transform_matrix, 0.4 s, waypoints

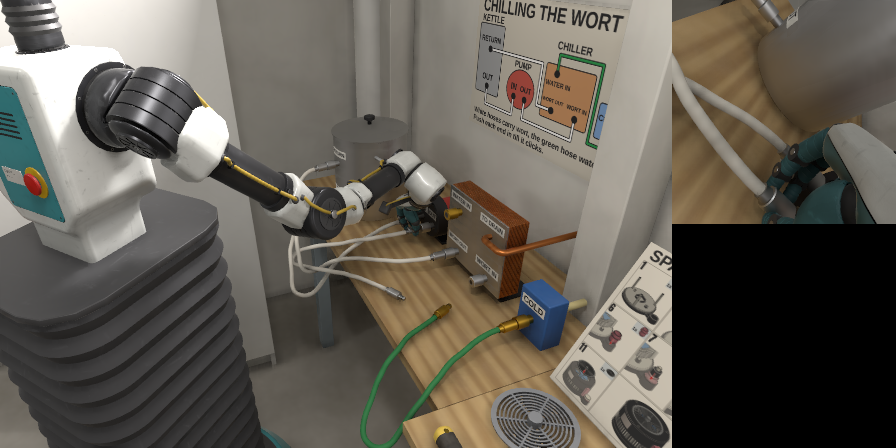R 611 -328 60, 22 -12 -97, 63 77 5, 13, tips 16 31 124, 25 60 125, 5 59 125, -10 43 56, -22 41 51. Base. Camera -411 -723 726, 73 45 -51, 50 -87 -5
matrix: -0.742 0.632 0.222 0.611 0.623 0.773 -0.118 -0.328 -0.246 0.050 -0.968 0.060; gripper: 0.013; thumb: 0.016 0.031 0.124; index: 0.025 0.060 0.125; middle: 0.005 0.059 0.125; ring: -0.010 0.043 0.056; little: -0.022 0.041 0.051
base: 0.000 0.000 0.000

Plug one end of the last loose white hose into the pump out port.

matrix: -0.755 0.607 0.248 0.605 0.597 0.793 -0.124 -0.323 -0.272 0.055 -0.961 0.058; gripper: 0.018; thumb: 0.016 0.028 0.124; index: 0.025 0.063 0.126; middle: 0.006 0.063 0.125; little: -0.021 0.041 0.051
